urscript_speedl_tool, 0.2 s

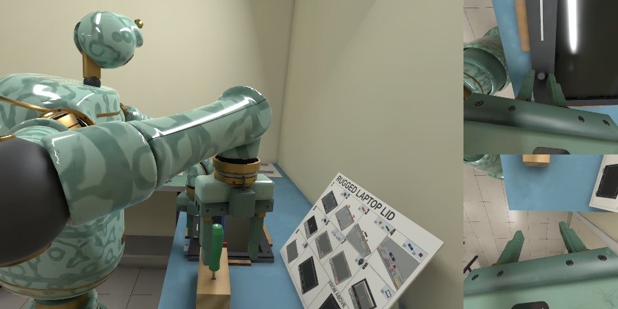R 16 252 443, 1 100 0, 95 -1 32, 66. L -80 445 885, 1 100 1, 98 0 -18, 23. Base. Camera 488, 2 21 98, 100 -7 0

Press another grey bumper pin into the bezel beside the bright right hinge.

speedl(in_tool([0.000, 0.000, 0.000, 0.00, 0.00, 0.00]), a=5) # right
rq_move(102) # right
speedl(in_tool([0.000, 0.000, -0.016, 0.00, 0.00, 0.00]), a=5) # left
rq_move(201) # left
set_base([0.000, 0.000, 0.00])
